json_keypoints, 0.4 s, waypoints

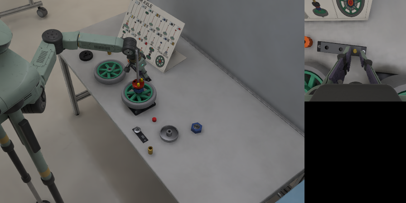R 839 -103 46, 33 -7 -94, -20 -98 0, 24. Base. Camera -209 -959 1334, 53 40 -75, 60 -80 0
{"arm": {"points": [799.5, -95.1, 159.0, 843.9, -81.4, 46.1, 835.0, -125.0, 46.1]}, "base": [0.0, 0.0, 0.000]}

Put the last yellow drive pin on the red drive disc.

{"arm": {"points": [798.9, -95.2, 150.8, 843.8, -81.4, 38.1, 835.1, -125.0, 38.1]}, "base": [0.1, 0.4, 0.000]}
